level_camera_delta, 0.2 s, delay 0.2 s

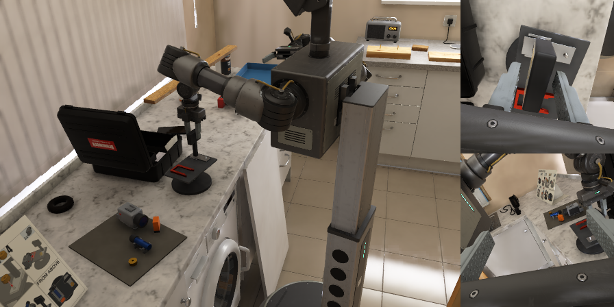R 165 571 1706, -64 7 -76, -75 17 64, 110. L -190 818 1549, 0 100 0, 84 0 -54, 40. Base. Camera 1927, -2 51 86, 100 5 0

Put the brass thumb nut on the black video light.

R500500500 L510438452498486501500 B500500500
